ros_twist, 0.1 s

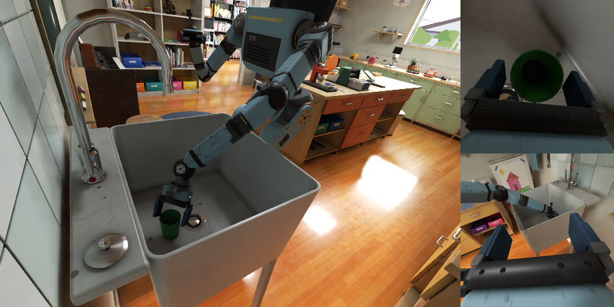R 464 -101 572, 36 93 -7, 93 -36 0, 94. L 781 476 76, 43 39 -81, 67 -74 0, 94. Camera 928 971 682, -50 -68 -54, -85 52 12

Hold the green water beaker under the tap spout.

right_twist: {linear: {x: 0.000, y: 0.000, z: 0.000}, angular: {x: 0.00, y: 0.00, z: 0.00}}
right_gripper: {position: 0.094}
left_twist: {linear: {x: 0.015, y: 0.008, z: -0.073}, angular: {x: 0.00, y: 0.00, z: 0.00}}
left_gripper: {position: 0.094}
